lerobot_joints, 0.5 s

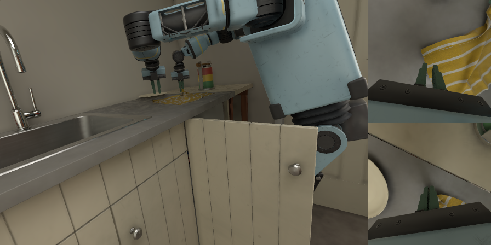R joints 118 15 -123 60 103 -70 95, 634 -179 940, 11 -14 -98, -79 -61 0, 2. L joints 104 29 -90 84 84 -68 7, 591 100 975, 22 -26 -94, -76 -66 0, 14. Torso joints 467. Base. Camera -97 839 1064, 57 -78 -26, -82 -56 -12
{"right_j1.pos": 117.8, "right_j2.pos": 14.5, "right_j3.pos": -122.7, "right_j4.pos": 60.4, "right_j5.pos": 103.3, "right_j6.pos": -69.7, "right_j7.pos": 94.9, "right_grip.pos": 2, "left_j1.pos": 104.3, "left_j2.pos": 29.3, "left_j3.pos": -89.6, "left_j4.pos": 84.4, "left_j5.pos": 84.2, "left_j6.pos": -68.0, "left_j7.pos": 6.6, "left_grip.pos": 13, "t1.pos": 467.3, "forward.pos": 0.0, "left.pos": 0.0, "turn_left.pos": 0.0}

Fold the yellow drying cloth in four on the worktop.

{"right_j1.pos": 118.0, "right_j2.pos": 14.6, "right_j3.pos": -122.7, "right_j4.pos": 60.6, "right_j5.pos": 103.3, "right_j6.pos": -69.7, "right_j7.pos": 95.0, "right_grip.pos": 2, "left_j1.pos": 105.5, "left_j2.pos": 27.7, "left_j3.pos": -91.8, "left_j4.pos": 84.0, "left_j5.pos": 82.4, "left_j6.pos": -67.0, "left_j7.pos": 15.2, "left_grip.pos": 13, "t1.pos": 466.5, "forward.pos": -0.1, "left.pos": 0.0, "turn_left.pos": 0.0}
